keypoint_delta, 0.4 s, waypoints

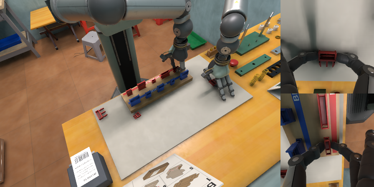R 117 590 577, -4 100 5, -47 -6 88, 9, tips 0 -13 144, 23 84 143, 0 13 146, -23 87 141. L 288 636 493, 1 100 0, -43 0 90, 32, tips 0 26 129, 23 -100 132, 0 -24 131, -23 -103 129. Base. Camera 646, -10 80 59, 99 12 0

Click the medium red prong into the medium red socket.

R500473498508502484492500514t500491501i500511492m500508500r500512491 L498484500508501483493501515t500493496i500506505m500514493r500507506 B500500500
